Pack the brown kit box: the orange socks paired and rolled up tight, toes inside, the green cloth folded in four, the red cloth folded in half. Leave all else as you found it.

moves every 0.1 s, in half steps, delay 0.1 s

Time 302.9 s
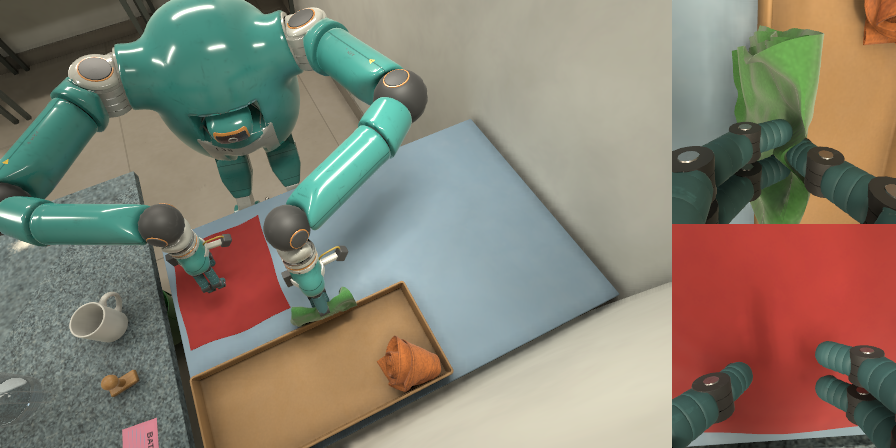C563 R419687314501600498540498409037t500472646i512527646m488527647e344626323 L482675290514595470539467414000t500509645i512496646m488497646e522611364

L517520461468500487500
L518522459470500487500
L518530455474500488500e492518492
L521536451481500492500
L524540448487500495500
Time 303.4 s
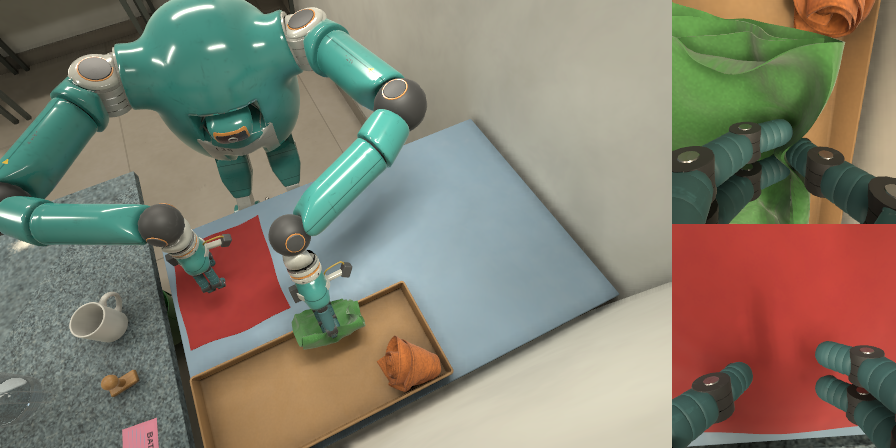C563 R419687314501600498540498409037t500472646i512527646m488527647e344625323 L487681278525580446533440427000t500509645i512496646m488497646e522615363

L526548448491500496500
L524546448491500496500
L523544452491500496500
L520540457
L516536465
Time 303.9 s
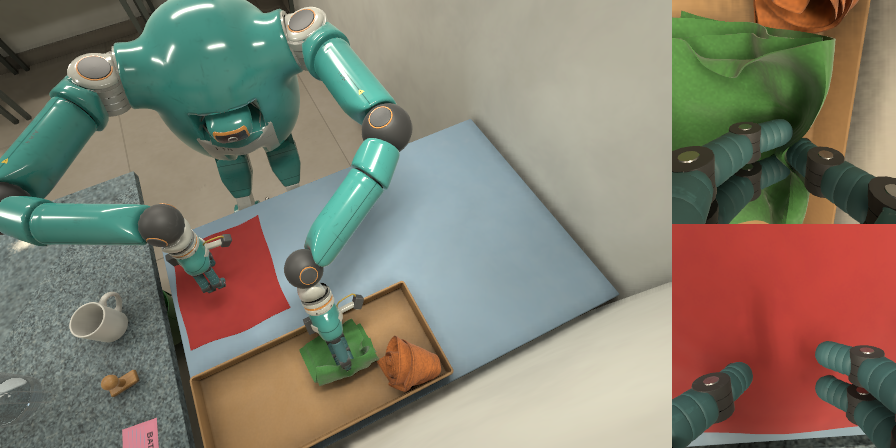C563 R419687313501600498540498409037t500472646i512527646m488527647e344625323 L494693263528573438530432433000t500509645i512496646m488497646e516626359

L513532470498500500500
L512530472
L511526478
L505518485
L504510493
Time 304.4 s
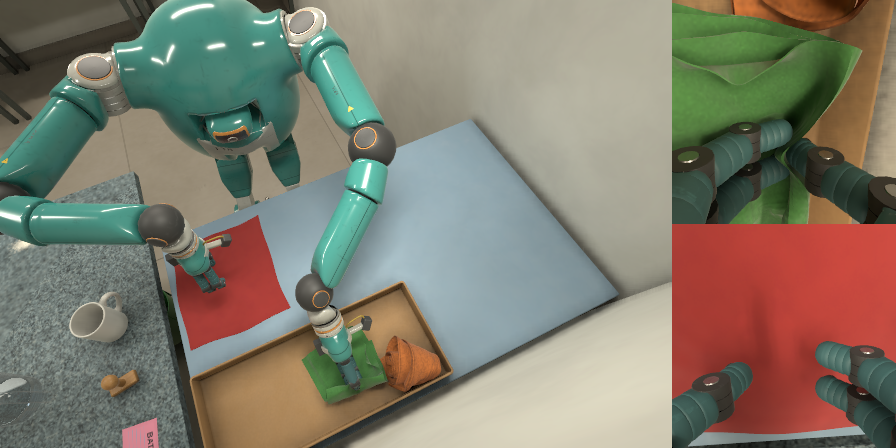C563 R419687313501600498540498409037t500472646i512527646m488527647e344625323 L498702255529572437530431434000t500509645i512496646m488497646e510634356

L500504498
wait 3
Lt500487494i500511495m500509495
L502498498t500496497i500500498m500499498
L501496496t500507500i500489500m500488500
L501496496500502500500t500511501i500485500m500484501
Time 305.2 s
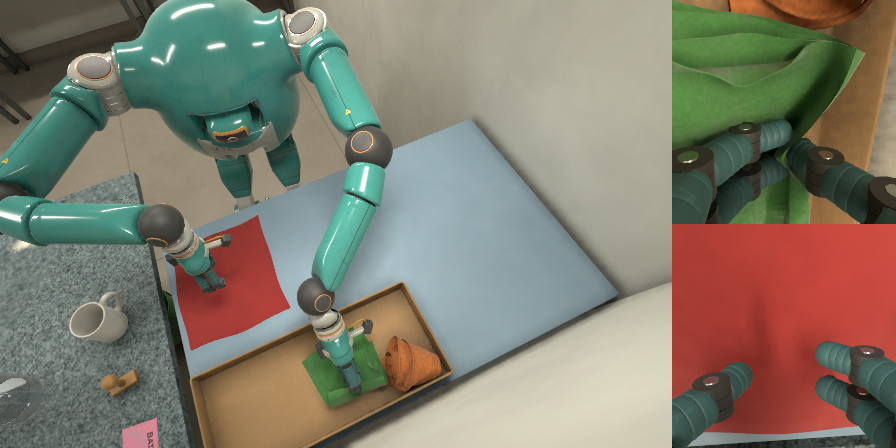C563 R419687314501600498540498409037t500472646i512527646m488527647e344625323 L498703254529572437530431434000t500509645i512496646m488497646e509635356

L501496496t500512502i500485501m500485501
L501496496t500507501
L501500496i500493501m500493501
L501500496m500494501
L501500496t500499500
